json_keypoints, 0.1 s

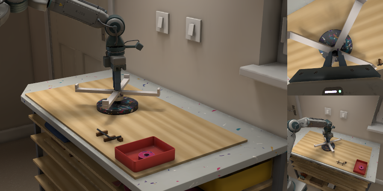R 670 -86 95, 1 1 -100, -28 -96 -1, 18. Camera -106 -1462 599, 52 79 -33, 84 -55 -1
{"arm": {"points": [669.4, -87.1, 215.5, 675.8, -68.0, 95.6, 665.0, -104.8, 95.3]}}

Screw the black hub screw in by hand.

{"arm": {"points": [669.7, -87.1, 214.4, 669.2, -68.0, 94.4, 671.3, -106.3, 94.4]}}
